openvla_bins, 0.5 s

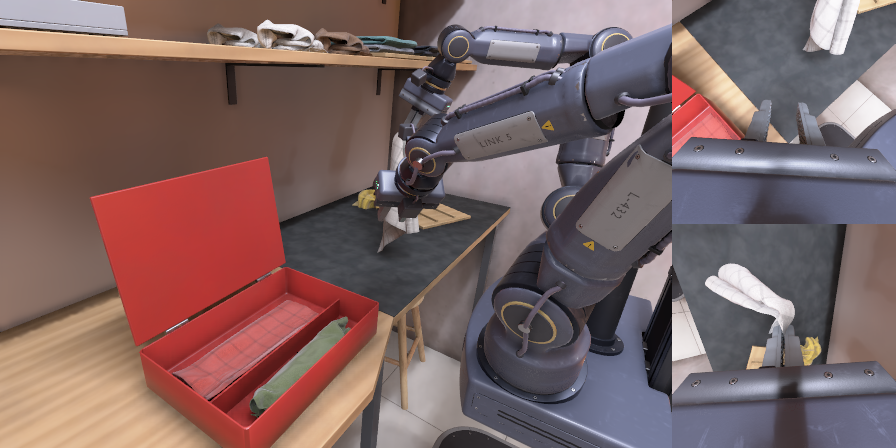R 175 -223 943, -37 74 56, -74 -60 31, 2. L 109 -18 733, -15 41 90, 99 4 14, 31. Base. Camera 471, 2 -93 -38

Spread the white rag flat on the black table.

135 93 113 128 128 128 3 161 116 152 151 120 116 71 128 128 128
